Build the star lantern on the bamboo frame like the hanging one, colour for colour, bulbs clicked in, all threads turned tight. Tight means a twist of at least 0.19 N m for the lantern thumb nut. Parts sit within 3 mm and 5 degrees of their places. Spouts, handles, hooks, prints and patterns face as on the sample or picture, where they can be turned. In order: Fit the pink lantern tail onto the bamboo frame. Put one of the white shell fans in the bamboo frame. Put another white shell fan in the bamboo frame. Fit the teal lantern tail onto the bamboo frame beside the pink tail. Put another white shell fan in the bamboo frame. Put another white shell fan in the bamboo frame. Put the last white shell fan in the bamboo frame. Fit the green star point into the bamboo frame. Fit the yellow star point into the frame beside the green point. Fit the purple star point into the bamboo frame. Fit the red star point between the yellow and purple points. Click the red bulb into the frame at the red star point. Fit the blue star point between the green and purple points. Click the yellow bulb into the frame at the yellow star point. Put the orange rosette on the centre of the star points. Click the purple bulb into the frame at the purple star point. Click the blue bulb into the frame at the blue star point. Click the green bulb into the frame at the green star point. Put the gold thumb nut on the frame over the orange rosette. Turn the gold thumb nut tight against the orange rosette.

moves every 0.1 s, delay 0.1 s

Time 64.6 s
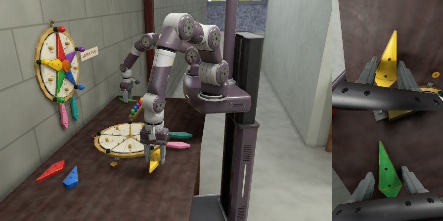C523 R432659691500600500470500404064e476556663 L488641467500600500402500522046e511522490

hold
R501498500500500500478
hold
hold
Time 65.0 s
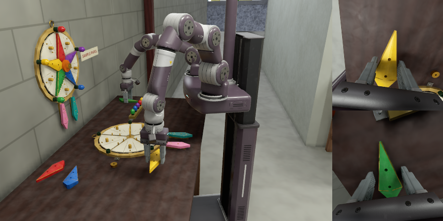C523 R432659691500600500470500404047e476556663 L488641467500600500402500522046e511522490

hold
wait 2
R501489500
R501477499
R501462498
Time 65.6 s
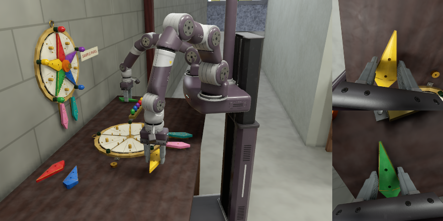C523 R432656691500600500470500404046e476555662 L488641467500600500402500522046e511522490

R502453494500500500500
R507460477500502500500
R511475458500504500500
R514488446500505499500
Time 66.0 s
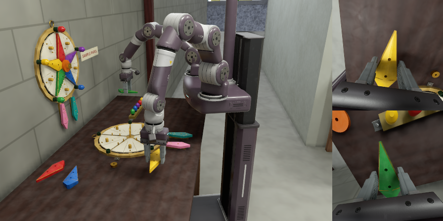C523 R433641687499600500469500405046e480540658 L488641467500600500402500522046e511522490

R515496441499506499500
R516499439499506499500
R516500440499506500500
R516500440499506500500e500485468 Le500500501
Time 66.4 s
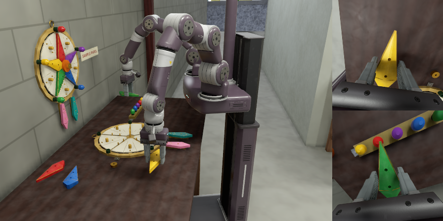C523 R439638659500600501460501408046e481530645 L488641466500600500402500522046e511522490

R516500441499506499500
R516500440499505499500
R516500441499505500500
R516499440499506500500
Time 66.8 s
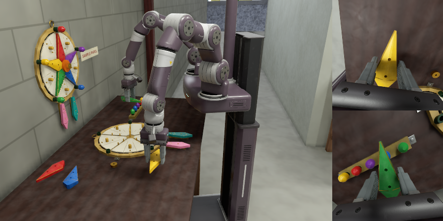C523 R444639636500600501454501411046e482524630 L488641466500600500402500522046e511522490

R516500440498506500500
R515500441498506500500
R515500441499506500500
R515500441499506499500
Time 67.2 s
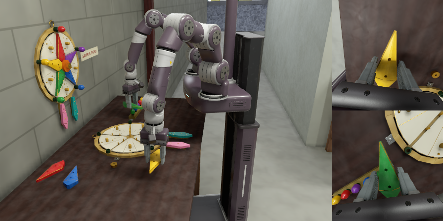C523 R449639610500600501446500416046e484522614 L488641466500600500402500522046e512522490

R516500441499506499500
R515500441499505500500
R515500441498505500500
R516500441498506500500
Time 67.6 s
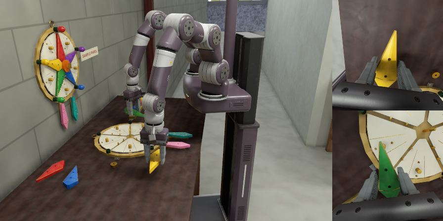C523 R455639581500600501438501422046e488523598 L488641466500600500402500522046e512522490

R516500441499506500500
R515500441499506500500
R515501441499506499500
R515503442498505499500
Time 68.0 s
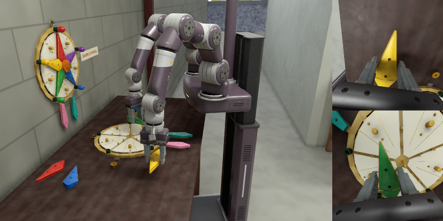C523 R460639556500600501431501428046e493526584 L488641466500600500402500522046e512522490

R514506447498505500500
R510512464499504500500
R506516483
R502512495
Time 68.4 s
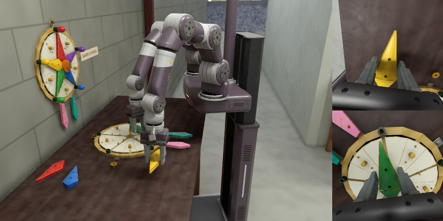C523 R464643537501600500427501432046e496534572 L488641466500600500402500522046e512522490

hold
R501500501
hold
hold
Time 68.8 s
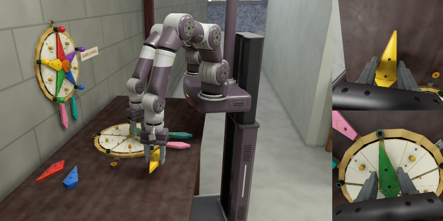C523 R465645536501600500427500432046e496536571 L488641466500600500402500522046e512522490

hold
hold
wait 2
R500506503
R499513504500500501500
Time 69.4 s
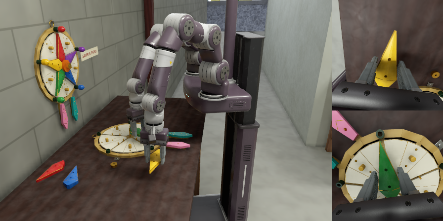C523 R465645536501600500427500432046e496536570 L488641466500600500402500522046e512522490

R499516503
R500515501
R501513501
R502512501
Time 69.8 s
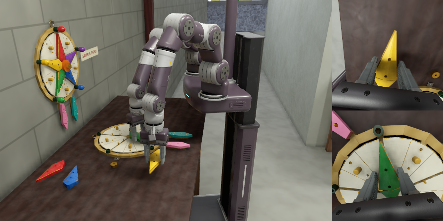C523 R464653537500600500427500432046e494541569 L488641466500600500402500522046e512522490

R501507501
hold
hold
R501500502500500500512
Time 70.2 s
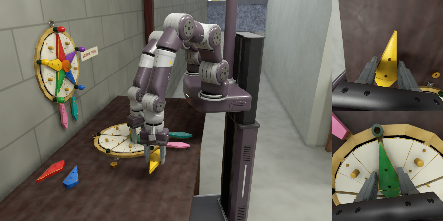C523 R464655537500600500427500432046e494543569 L488641466500600500402500522046e512522490

hold
hold
hold
R501497501
R501490501
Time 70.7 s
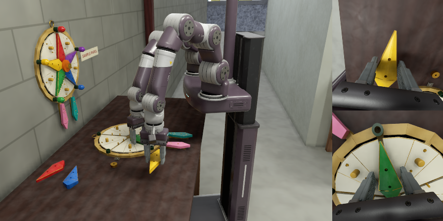C523 R464655537500600500427500432058e493544569 L488641466500600500402500522046e512522490

R501482501
R500472500
R500466500
R501469501
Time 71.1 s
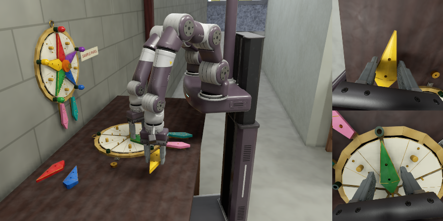C523 R464646537500600500427500432058e495538570 L488641466500600500402500522046e512522490

R501477501
R501488501
hold
hold
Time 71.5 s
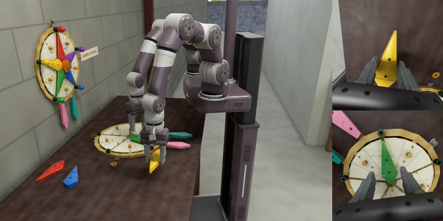C523 R464638537500600500427500432058e497531573 L488641466500600500402500522046e512522490

B500501499
B501506494
B504516483
B507528471
R499500497 B509539460
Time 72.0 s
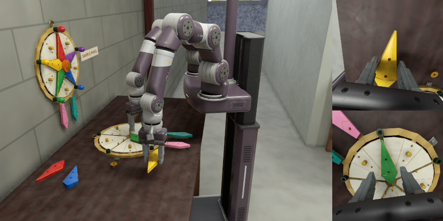C523 R463638537500600499425499434058e497532571 L485640466499600499403500524046e509522488

B512548451
B514554446
B515557442
B515558439
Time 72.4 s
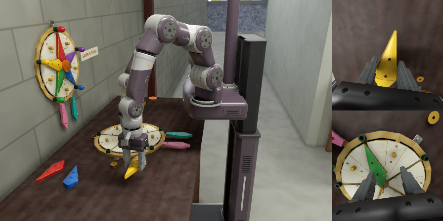C523 R455638530500600500417500445058e493532560 L467641456500600500407500538046e494522476

B515556441
B514552446
B512546452
B510538461
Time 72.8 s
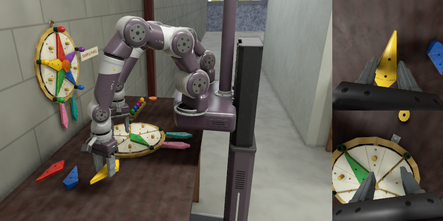C523 R443639524500600500408500460058e486531547 L442641450500600500415500553046e472522465

B507528472
B504516483
hold
hold
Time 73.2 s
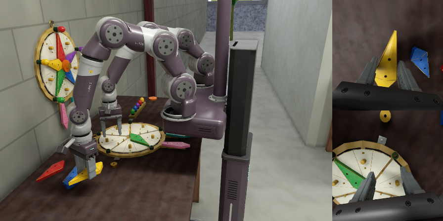C523 R436639522500600500405500469058e481531542 L428641448500600500421500561046e460522461

hold
hold
hold
hold
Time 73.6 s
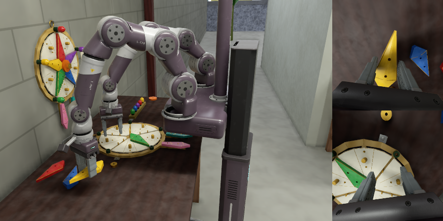C523 R437638523500600500405500469058e481531542 L429641449499600500421500561046e460522461

hold
hold
hold
hold
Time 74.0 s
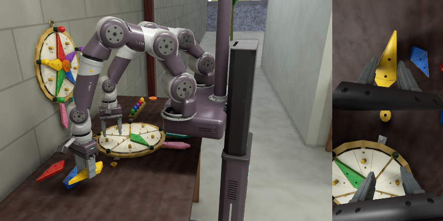C523 R436639523500600500405500469058e481531542 L429641449500600500421500561046e460522460

R505499510500501500506 L503499511
R511499523500502500500 L505499525500499500500
R518499538500504500500 L507498541500498500500
R522499549500505500500 L509498553500497500500
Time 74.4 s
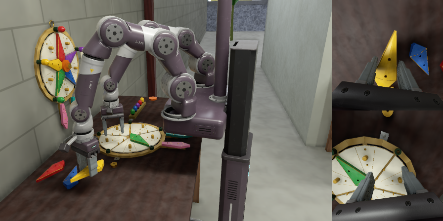C523 R438639527500600500405500470064e482529544 L429641453500600500420500560046e460521464

R524499555500505500500 L510499560501497500500
R525499557501505500500 L510499562501497500500
R525499556501505500500 L511500561501497500500
R525499555501505500500 L511499560502497500500
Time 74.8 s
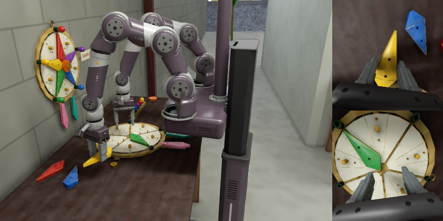C523 R449639549499600499403499478064e485523556 L433641478500600499418500557046e461519479

R526499556501505500500 L511499562502497500500
R526500556501505499500 L511499562501497500500
R525500557501506499500 L511499562501496500500
R525500557501506500500 L510499562
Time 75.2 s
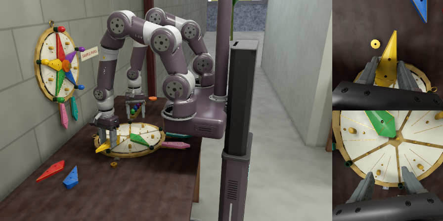C523 R460639573499600499401499485064e489519571 L438641503499600499415500553046e464519495

R525499555501505500500 L510502559502497500500
R526499555501505500500 L510506554501497499500
R528500554501505499500 L506512536501498499500
R530500553501506499500 L503516518
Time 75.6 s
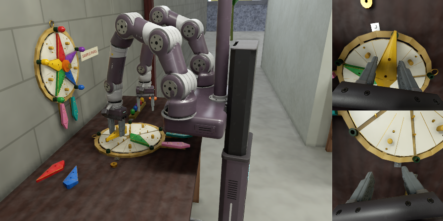C523 R471639597499600499400499493064e495517587 L443642528499600499413500549046e468522511

R533499550502506499500 L502512505
R536499547502505500500
R540499546501505500500
R543499545501506499500
